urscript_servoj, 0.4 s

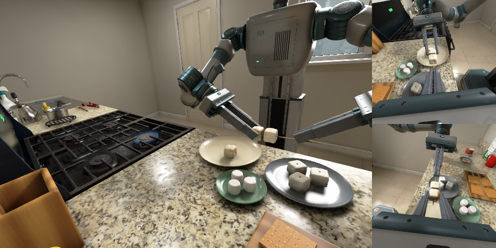R joints 49 11 -42 87 -99 77 -45, 624 124 90, -8 81 -58, 100 9 0, 32. L joints 45 54 -42 94 -67 70 -62, 614 235 96, 7 -82 -57, -100 -9 0, 2. Torso joints 776. Camera 1071 296 308, -66 -66 -36, -67 73 -11
servoj([0.8526, 0.1872, -0.7326, 1.5126, -1.7266, 1.3436, -0.7779]) # right
rq_move(191) # right
servoj([0.7899, 0.9363, -0.7380, 1.6407, -1.1741, 1.2246, -1.0742]) # left
rq_move(252) # left
set_torso([0.776])

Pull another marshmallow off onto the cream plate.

servoj([0.8328, 0.2859, -0.6902, 1.5454, -1.6544, 1.3795, -0.8298]) # right
rq_move(193) # right
servoj([0.7881, 0.9378, -0.7365, 1.6415, -1.1734, 1.2225, -1.0741]) # left
rq_move(255) # left
